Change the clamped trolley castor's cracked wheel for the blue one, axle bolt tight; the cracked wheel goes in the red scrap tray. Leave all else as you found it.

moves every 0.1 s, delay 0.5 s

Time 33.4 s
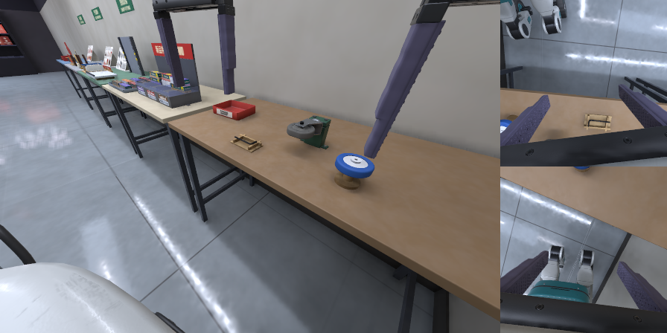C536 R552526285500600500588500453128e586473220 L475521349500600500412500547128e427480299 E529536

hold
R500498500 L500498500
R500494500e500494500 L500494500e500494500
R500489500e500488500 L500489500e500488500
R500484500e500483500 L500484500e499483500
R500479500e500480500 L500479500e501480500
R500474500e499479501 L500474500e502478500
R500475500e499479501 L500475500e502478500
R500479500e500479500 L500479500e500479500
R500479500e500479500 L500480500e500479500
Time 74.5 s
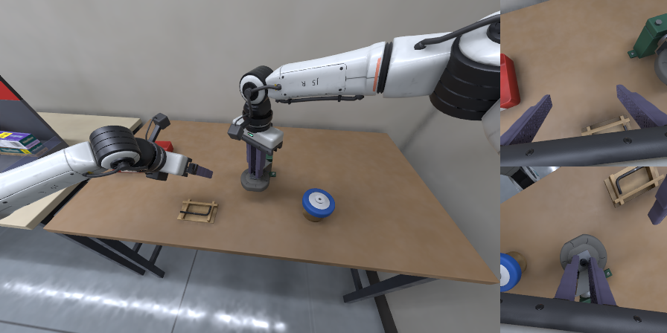C546 R505601340500600500432500573018e566513300 L454602344515582555596500473120e381558266 E500546

R500500499500502500500
R500500500500474500500
R500500500500455500500
R500500500500447500500
R500500500500445500500
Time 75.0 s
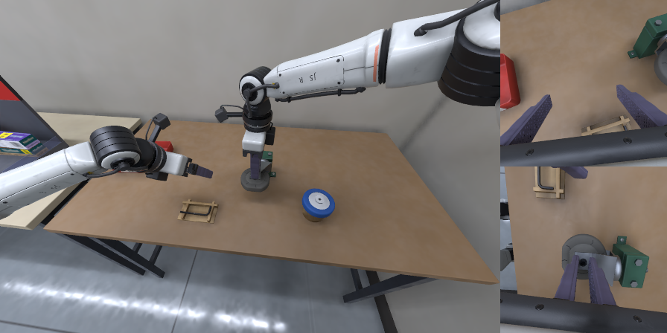C546 R505601340500600500526500597018e563508298 L454602345515582556596500473120e381558266 E500546

R500500500500446500500
R500500500500446500500
R500500500500446500500
R500500500499446500500
R500500500499445500500
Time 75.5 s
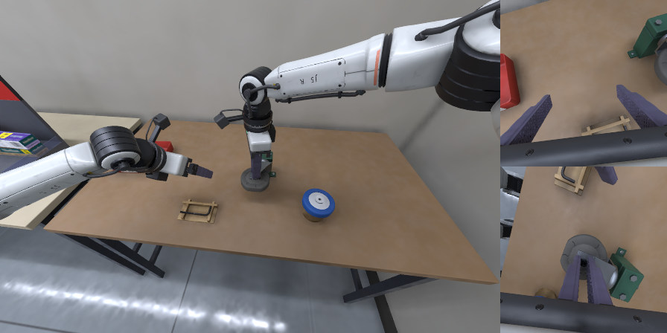C546 R505601340500600500475500597012e564510299 L454603344515582555596500473120e381558266 E500546

R500500500500445500500
R500500500500446500500e503504500
R500500500500446500500
R500500500500446500500
R500500500500446500500
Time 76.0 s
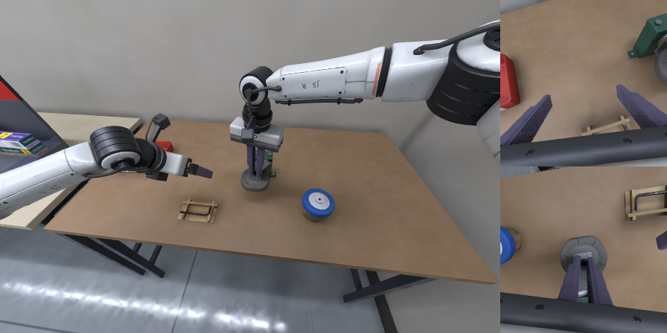C546 R505601340500600500404500528012e567516301 L454603344515582555596500473120e381558266 E500546

R500500500500446500500
R501500500499445500500
R501500500499445500500
R500500500500446500500
R500500500500446500500e501502500
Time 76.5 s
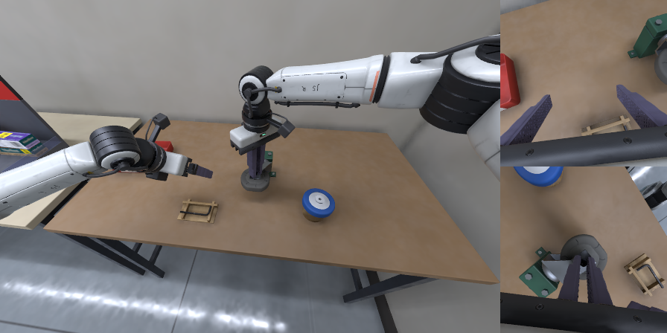C546 R505600340500600500427500431012e568519301 L454602344515582555596500473120e381558266 E500546

R500500500500446500500
R500500500500446500500
R501500500499446500500
R500500500499445500500
R500500500500445500500
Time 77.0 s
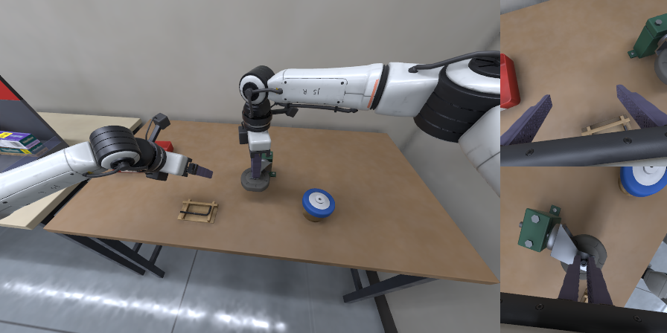C546 R505600340500600500523500403012e570523302 L454602344515582555596500473120e381558266 E500546

R500500500500446500500
R500500500500446500500
R500500500500446500500e500500500
R500500500500449500500
R500500500500468500500
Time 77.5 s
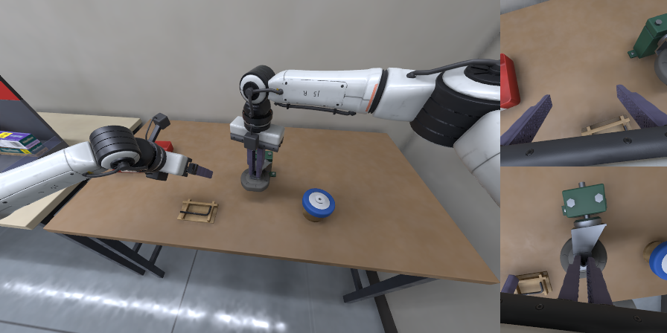C546 R505600340500600500596500471012e570525302 L454602344515582555596500473120e381558266 E500546

hold
hold
hold
R500500500500503500510
R500500500500509500506
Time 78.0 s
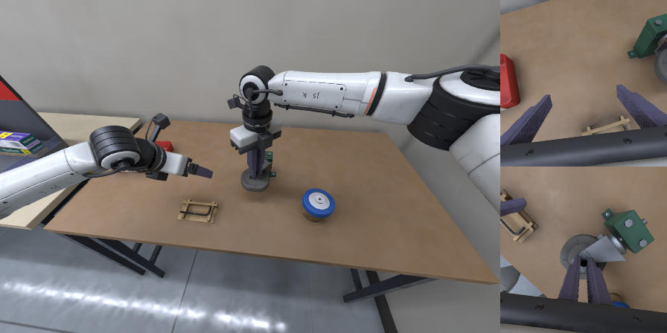C546 R505600340500600500575500566012e570527303 L454602345515582556596500473120e381558266 E500546

R500500500500527500500
R500500500500545500500
R500500500500553500500
R500500500500554500500
R500500500500554500500
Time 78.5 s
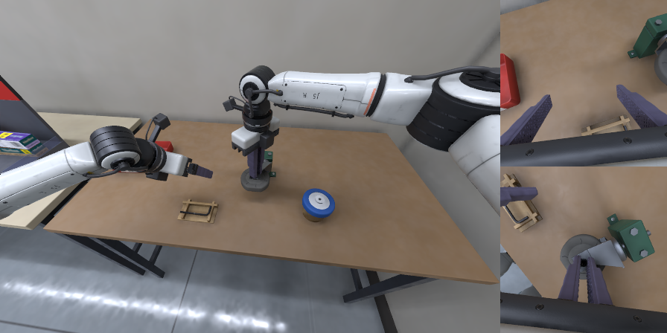C546 R505600340500600500570500571012e570527303 L454602344515582555596500473120e381558266 E500546

R500500500500554500500e499493499
R500500500500555500500
R500500500500555500500
R500500500500554500500
R500500500500554500500
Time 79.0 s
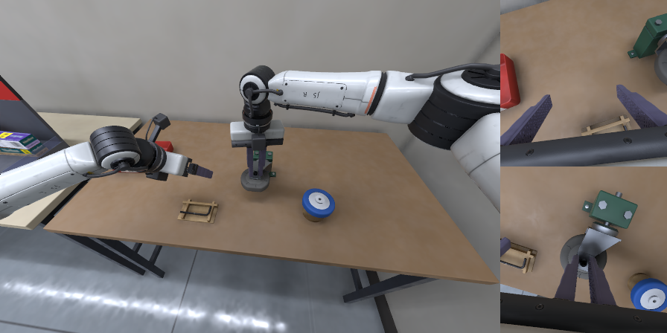C546 R505600340500600500600500500018e570526303 L454602344515582555596500473120e381558266 E500546

R500500500500554500500
R500500500501554500500
R500500500501554500500e498492499
R500500500500555500500
R500500500500555500500
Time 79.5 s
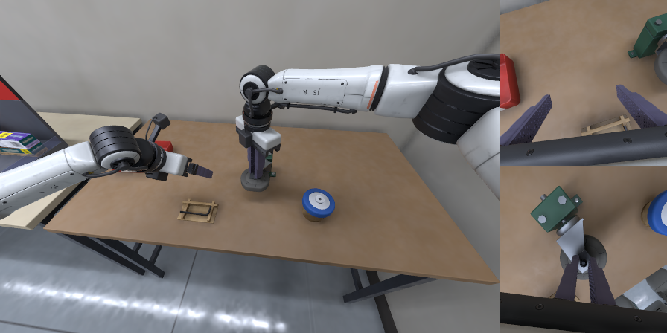C546 R505600340500600500550500414018e570523302 L454602344515582555596500473120e381558266 E500546

R500500500500554500500
R500500500500554500500
R500500500500554500500e497491498
R500500500500554500500
R500500500500554500500
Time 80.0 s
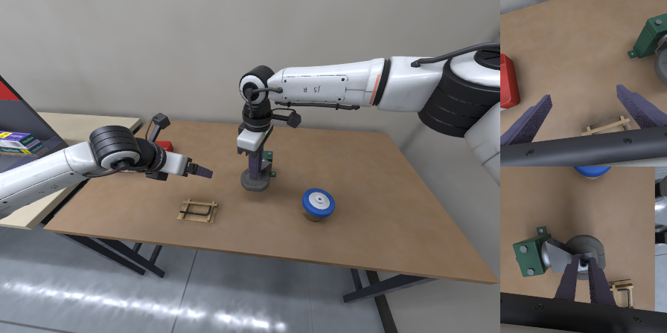C546 R505600340500600500451500413018e569520302 L454602344515582555596500473120e381558267 E500546

R500500500501555500500
R500500500500555500500
R500500500500554500500
R500500500500554500500
R500500499500554500500e493489497
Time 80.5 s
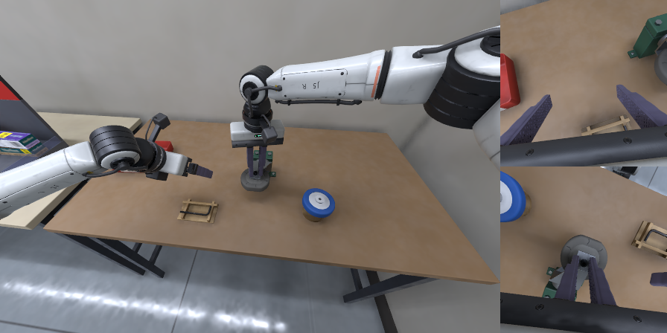C546 R505600340500600500400500498018e567516301 L454602344515582555596500473120e381558267 E500546

R500500500500554500500
R500500500500554500500
R500500500500550500489
R500500500500529500500
R500499500500502500500
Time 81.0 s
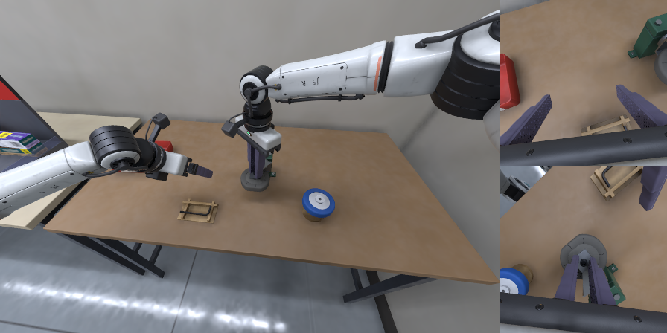C546 R505600340500600500448500585018e566513300 L454602344515582555596500473120e381558266 E500546

R500500500500474500500
R500500500499455500500
R500500500499447500500
R500500500500446500500
R500500500500446500500
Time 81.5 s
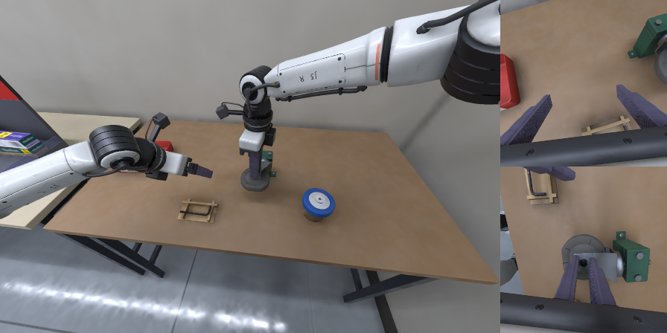C546 R505600340500600500532500595018e563507298 L454602344515582555596500473120e381558267 E500546

R500500500500445500500
R500500500500445500500
R500500500500446500500
R500500500500446500500e503505501
R500500500500446500500
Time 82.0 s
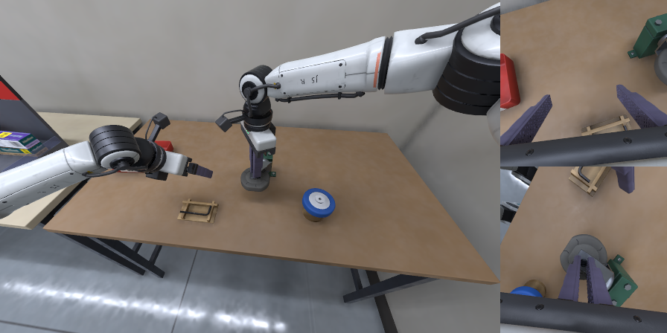C546 R505600340500600500456500590012e565512300 L454602344515582555596500473120e381558266 E500546

R500500500499446500500
R500500500499446500500
R500500500500445500500
R500500500500445501500
R500500500500446500500
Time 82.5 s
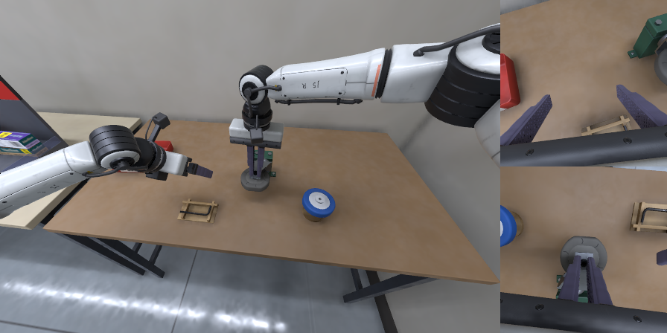C546 R505600340500600500400500507012e567516301 L454602344515582555596500473120e381558266 E500546

R501500500500446500500e501503501
R501500500500446500500
R501500500500446500500
R500500500499445500500
R500500500499445500500
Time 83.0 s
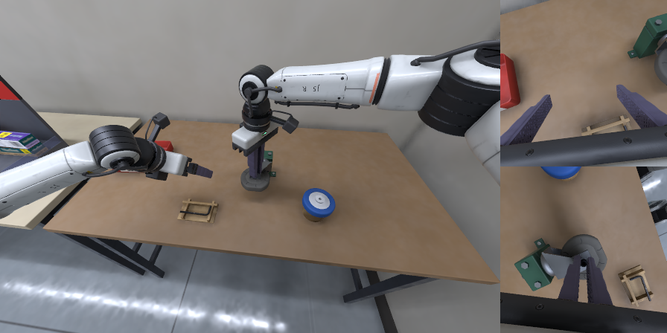C546 R505600340500600500444500417012e569520302 L454602344515582555596500473120e381558267 E500546

R500500500500446500500
R501500500500446500500
R501500500500446500500
R500500500500446500500e500501500
R500500500500446500500
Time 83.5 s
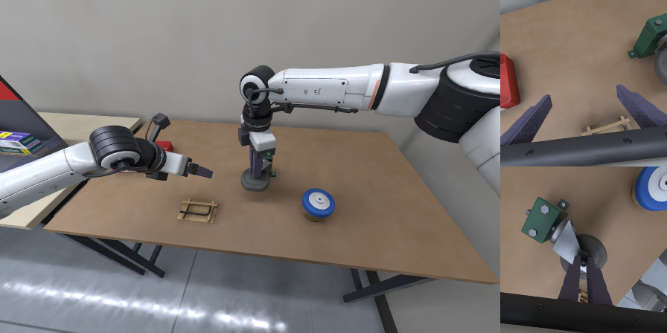C546 R505600340500600500543500410012e570523302 L454602344515582556596500473120e381558266 E500546

R500500500500445500500
R500500500500445500500
R500500500500450500500
R500500500500469500500
R500500500500489500500
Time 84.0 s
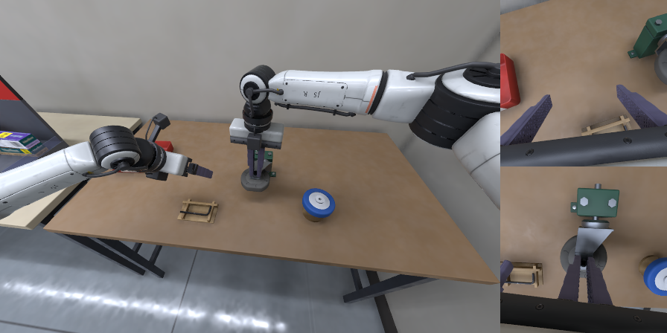C546 R505600340500600500600500491012e570526302 L454602344515582555596500473120e381558266 E500546

hold
hold
R500500500500503500510
R500500500500509500506
R500500500500527500500
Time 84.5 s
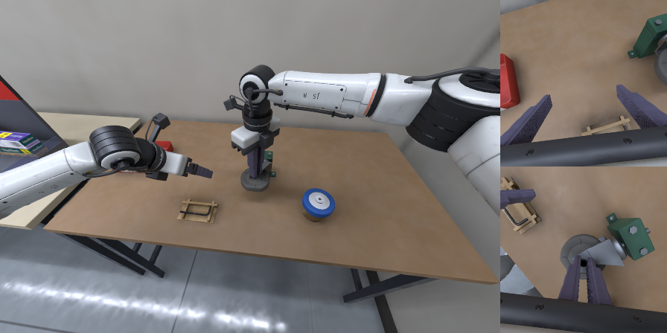C546 R505600340500600500570500572012e570528303 L454602344515582555596500473120e381558266 E500546

R500500500500545500500
R500500500500553500500e500493499
R500500500500555500500
R500500500500555500500
R500500500500554500500
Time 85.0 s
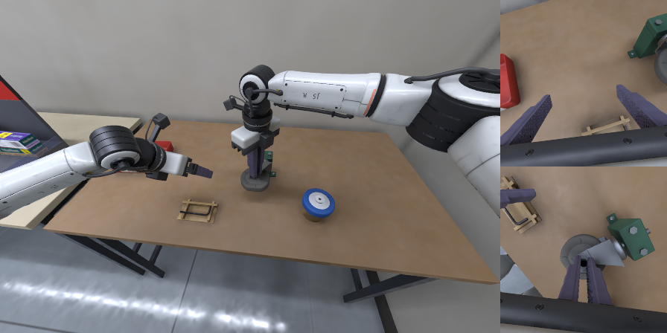C546 R505600340500600500573500568012e570528303 L454602344515582555596500473120e381558266 E500546

R500500500500554500500
R500500500500554500500
R500500500500554500500
R500500500500554500500e498492499
R500500500500554500500
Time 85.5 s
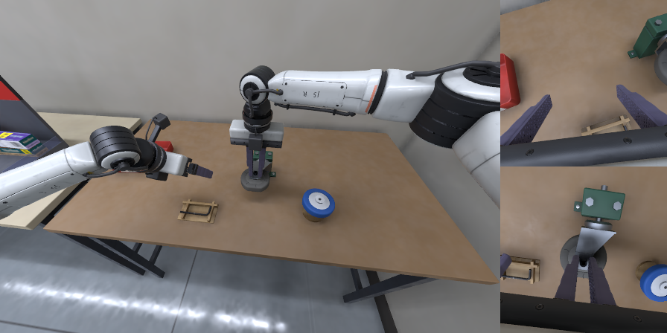C546 R505600340500600500598500479018e570525302 L454602344515582556596500473120e381558266 E500546

R500499500501555500500
R500500500500555500500
R500500500500554500500
R500500500500554500500
R500500500500554500500
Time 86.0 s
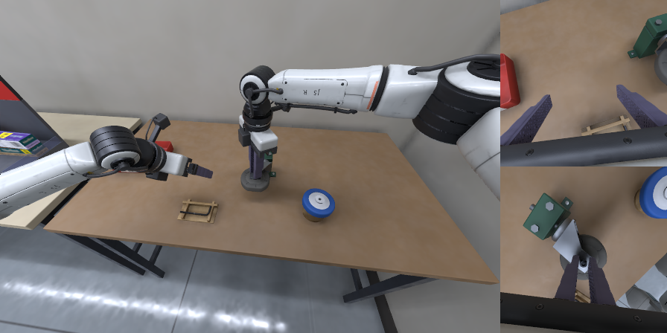C546 R505600340500600500532500405018e569523302 L454602344515582555596500473120e381558266 E500546

R500500500500554500500
R500500500500554500500e495491499
R500500500500554500500
R500500500500555500500
R500500500500555500500
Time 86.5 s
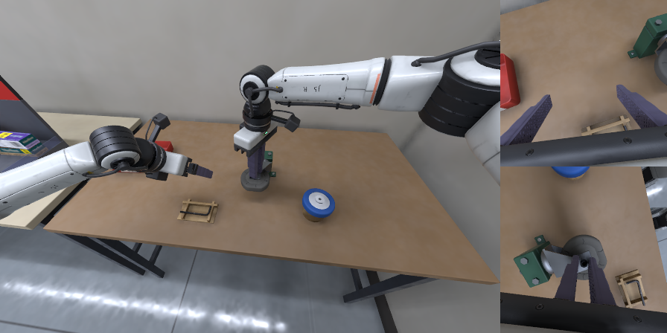C546 R505600340500600500434500425018e569520302 L454602344515582555596500473120e381558266 E500546

R500500500500554499500
R500500500500554499500
R499499500500554500500
R500500500500554500500
R501500500500554500500
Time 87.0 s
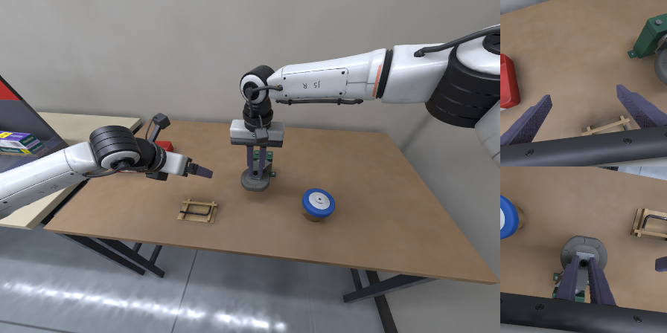C546 R505600340500600500402500519018e568516301 L454602344515582555596500473120e381558266 E500546

R500500500500554500500e493488496
R500500500500550500489
R500499500500529500500
R500500500500502500500
R500500500500474500500
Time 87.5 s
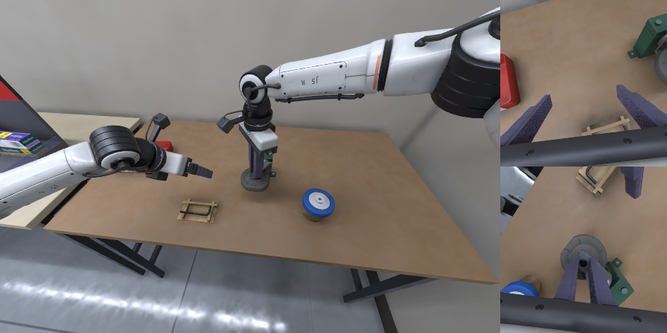C546 R505600340500600500466500594018e565512300 L454602344515582555596500473120e381558266 E500546

R500500500500455500500
R500500500500447500500
R500500500500446500500
R500500500500446500500
R500500500500446500500
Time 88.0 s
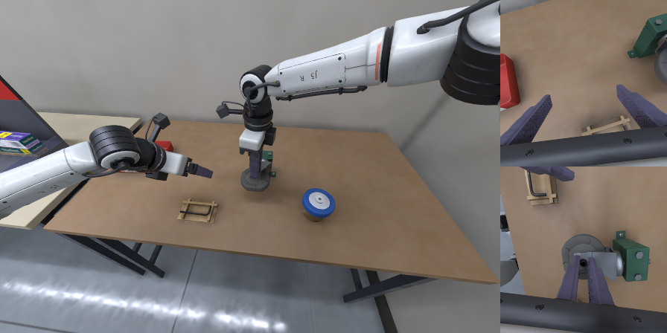C546 R505600340500600500529500596012e563508298 L454602344515582555596500473120e381558267 E500546

R500500500500445500500
R500500500500445500500
R500500500500446500500
R500500500500446500500
R500500500500446500500
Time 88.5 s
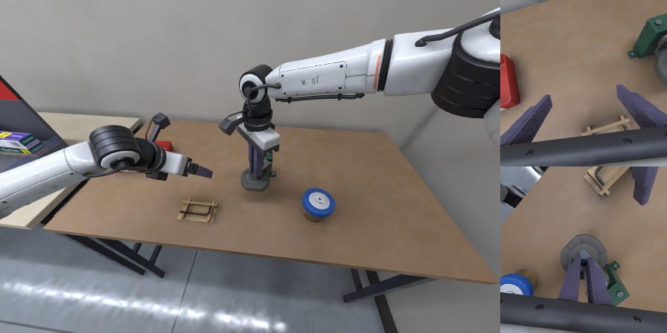C546 R505600340500600500438500579012e566513300 L454602344515582555596500473120e381558266 E500546

R500500500499446500500e501505501
R500500500499446500500
R501500500500445500500
R501500500500445500500
R501500500500446500500
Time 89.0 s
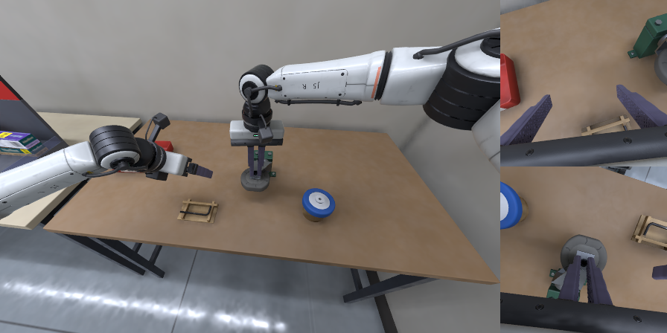C546 R505600340500600500401500486012e568518301 L454602344515582555596500473120e381558266 E500546

R501500500500446500500
R501500500500446500500
R501500500500446500500e500503501
R501500500500446500500
R501500500500446499500
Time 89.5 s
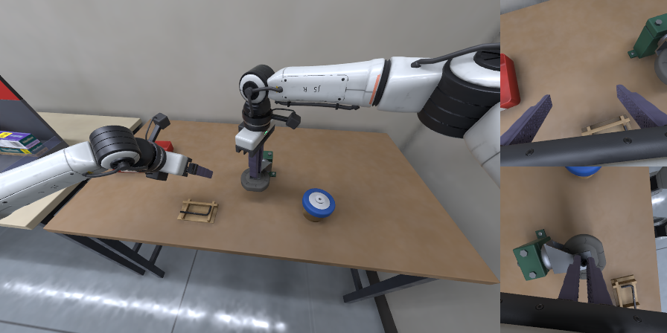C546 R505600340500600500462500407012e569521302 L454602344515582555596500473120e381558266 E500546

R501500500500445499500
R501500500500445500500
R500500500499446500500
R500500500500446499500
R500500500500446500500
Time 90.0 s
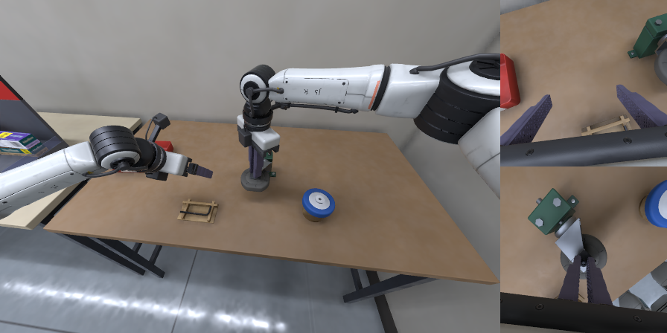C546 R505600340499600500560501420012e570524302 L454602344515582555596500473120e381558266 E500546

R500500500500446500500e500500500
R500500500500449500500
R500500500500468500500
hold
hold
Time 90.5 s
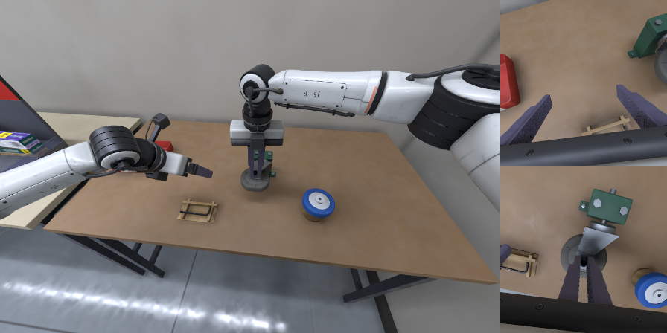C546 R505600340500600500599500512012e570527303 L454602344515582555596500473120e381558266 E500546

R500500500500500500500
hold
R500500500500500500510
R500500500500503500506
R500500500500509500500
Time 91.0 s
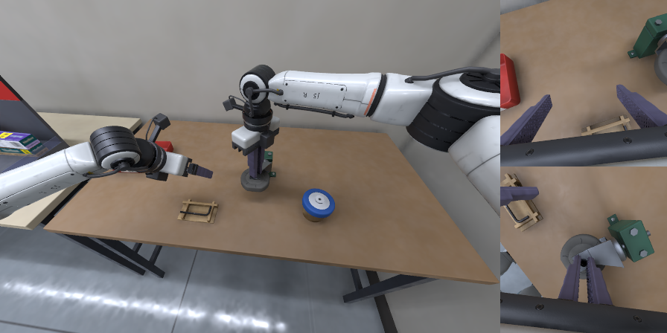C546 R505600340500600500569500573012e570527303 L454603344515582556596500473120e381558266 E500546

R500500500500527500500
R500500500500545500500
R500500500500553500500
R500500500500554500500
R500500500500554500500
R500500500500554500500e499493499
R500500500500555500500
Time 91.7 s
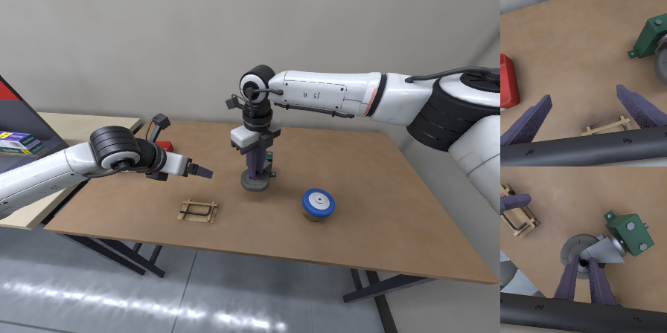C546 R505600340500600500582500557018e570527303 L454603344515582555596500473120e381558266 E500546

R499500500500555500500
R500500500500554500500
R500500500500554500500
R500500500500554500500
R500500500500554500500
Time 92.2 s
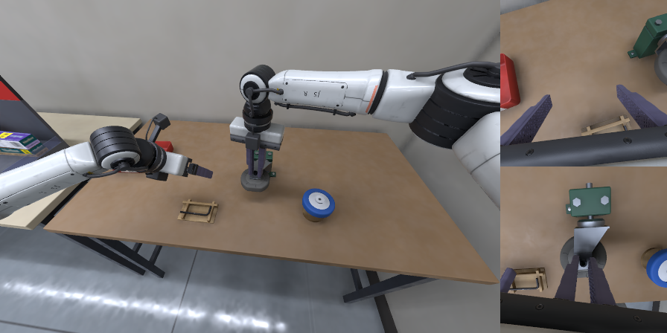C546 R505600340500600500592500460018e570525302 L454602344515582555596500473120e381558266 E500546

R500500500501554500500e498491499
R500500500501554500500
R500500500500555500500
R500500500500555500500
R500500500500554500500
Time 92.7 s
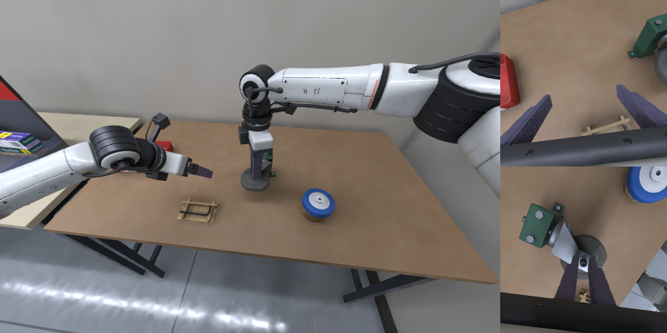C546 R505600340500600500512500401018e569523302 L454602344515582555596500473120e381558266 E500546

R500500500500554500500
R500500500500554500500
R500499500500554500500e496490498
R500500500500555500500
R500500500501555500500
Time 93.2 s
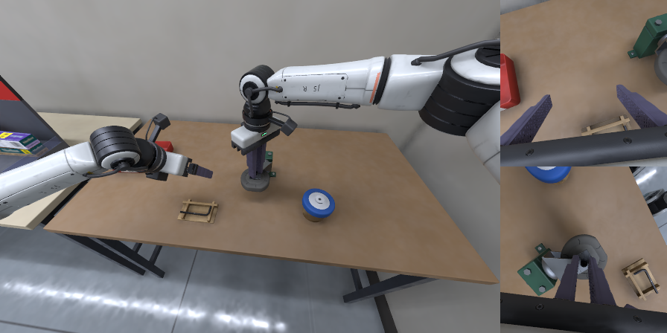C546 R505600340500600500420500440018e569519301 L454602344515582555596500473120e381558266 E500546

R500500500500554500500
R500500500500554500500
R500500500500554500500
R500500499500554500500
R500499500500554500500
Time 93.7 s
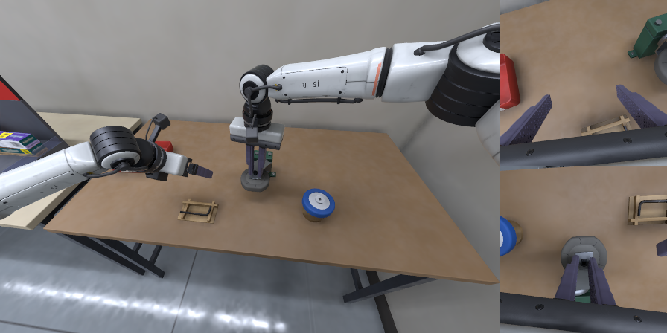C546 R505600340500600500408500539018e567515301 L454602344515582555596500473120e381558266 E500546

R500500500500550500489e493489496
R500500501500529500500
R500500500499502500500
R500500500499474500500
R500500500500455500500
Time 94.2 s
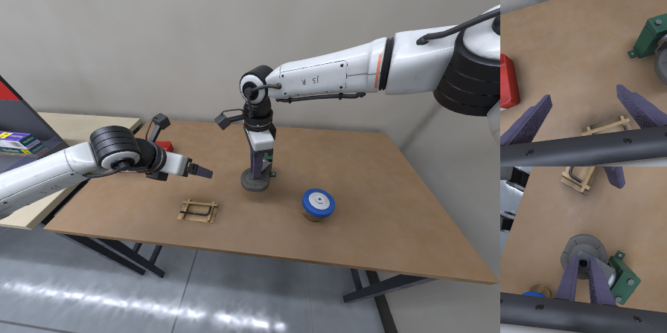C546 R505600340500600500487500599018e565511299 L454602344515582555596500473120e381558266 E500546

R500500500500447500500
R500500500500445500500
R500500500500445500500
R500500500500446500500
R500500500500446500500
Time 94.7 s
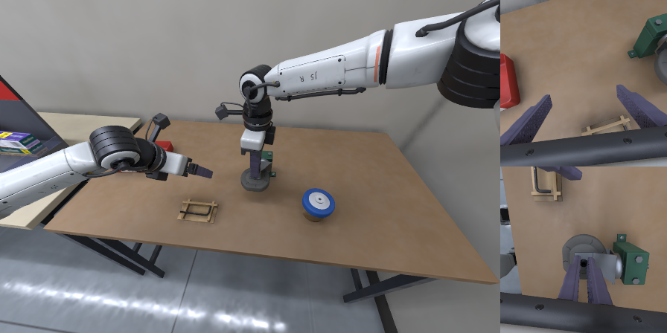C546 R505600340500600500515500599013e564509299 L454602344515582555596500473120e381558266 E500546

R500500500500446500500
R500500500500446500500
R500500500499446500500
R500500500499446500500
R500500500500445500500e503503500
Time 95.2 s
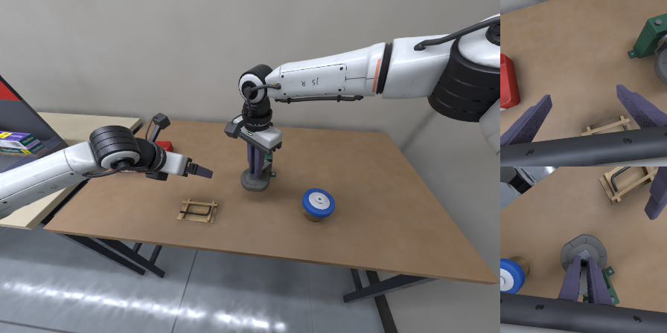C546 R505600340500600500423500564012e566514300 L454602344515582555596500473120e381558266 E500546

R500500500500445501500
R500500500500446500500
R500500500500446500500
R500500500499446500500
R500500500499446500500
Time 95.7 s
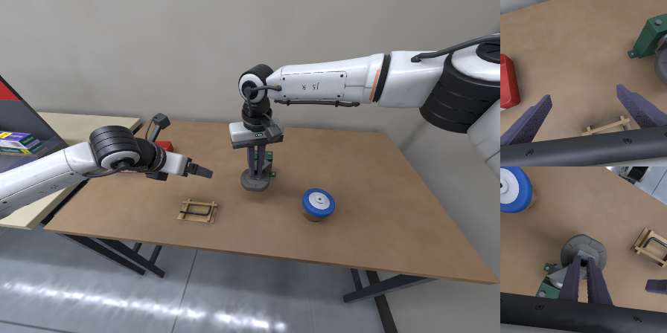C546 R505600340500600500406500466012e568519301 L454602344515582555596500473120e381558266 E500546

R500500500500446500500
R500500500500445500500
R500500500500445500500
R500500500500446500500e501501500
R500500500499446500500
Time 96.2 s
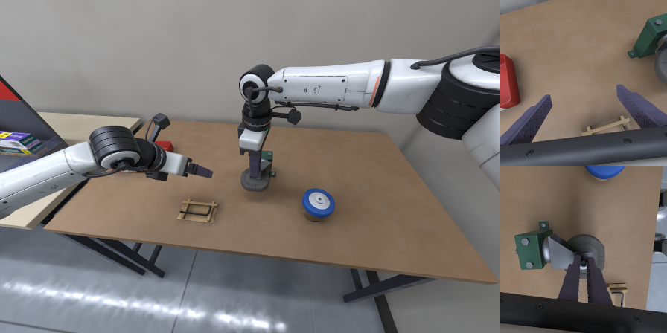C546 R505600340500600500482500402012e569522302 L454602344515582555596500473120e381558266 E500546

R500500500499446500500
R500500500500446500500
R500500500500445500500
R500500500500445500500
R500500500500446500500
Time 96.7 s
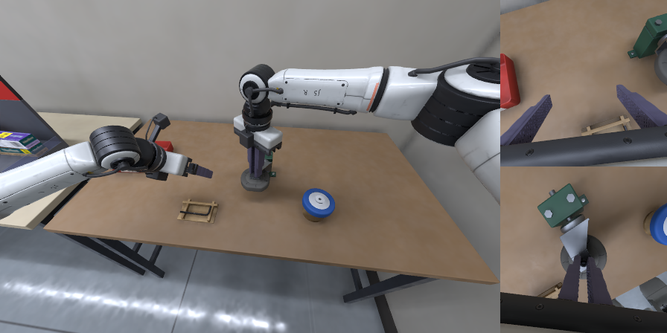C546 R505600340500600500576500435012e570524302 L454602344515582555596500473120e381558266 E500546

R500500500500450500500
R500500500500469500500
R500500500500489500500
hold
hold
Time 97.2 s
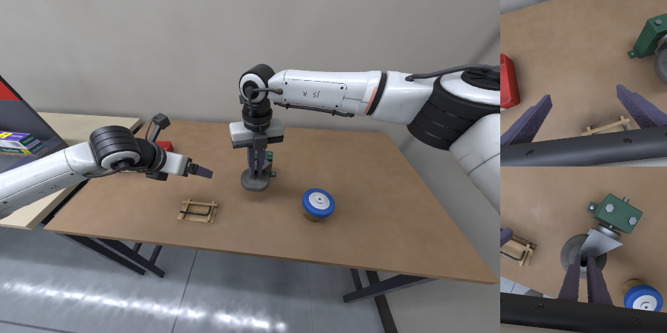C546 R505600340500600500595500532012e570527303 L454602344515582555596500473120e381558266 E500546

R500500500500503500510
R500500500500509500506
R500500500500525500500
R500500500500541500500e500494499
R500500500500548500500
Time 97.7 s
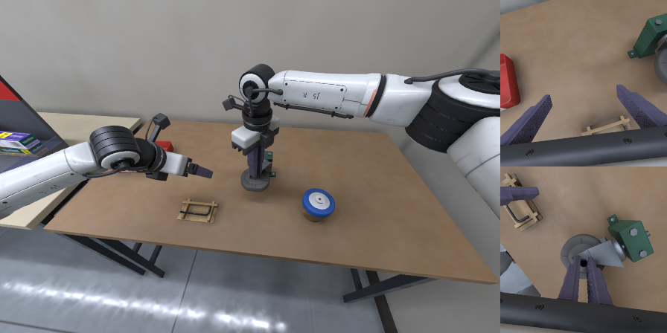C546 R505600340500600500568500573012e570528303 L454602344515582555596500473120e381558266 E500546

R500500500500549500500
R500500500500549500500
R500500500500549500500
R500500500500550500500
R500500500500550500500
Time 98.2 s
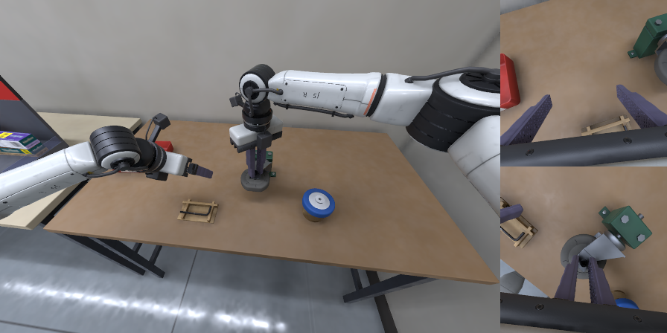C546 R505600340500600500590500543018e570527303 L454602344515582555596500473120e381558266 E500546

R500499500500549500500
R500500500500549500500e499493499
R500500500501549500500
R500500500501549500500
R500500500500549500500
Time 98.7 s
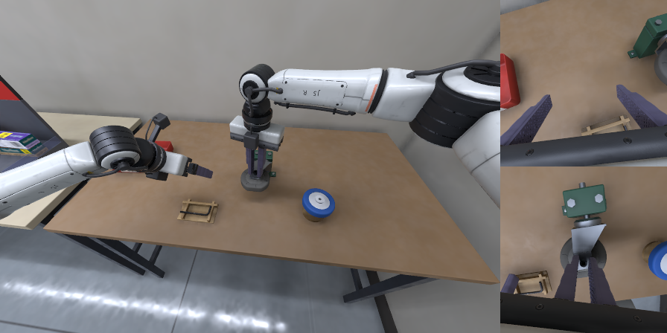C546 R505600340500600500588500452018e570525302 L454602344515582555596500473120e381558266 E500546

R500500500500550500500
R500500500500550500500
R500500500500549500500
R500500500500549500500
R500500500501545500489e498493499
